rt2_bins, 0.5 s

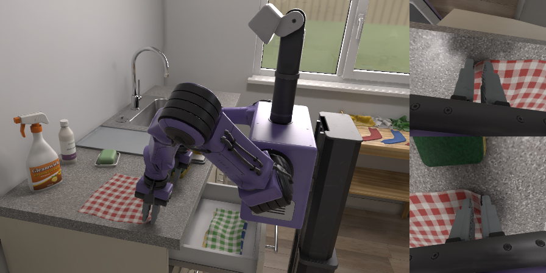R 389 -43 935, 16 8 -98, -99 2 -16, 16. L 392 162 934, 16 0 -99, 99 -2 16, 16. Base. Camera 91 903 1555, 18 -90 -41, -98 -21 4

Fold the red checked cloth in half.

0 116 122 145 116 149 126 212 116 129 144 128 149 128 212 128 128 128
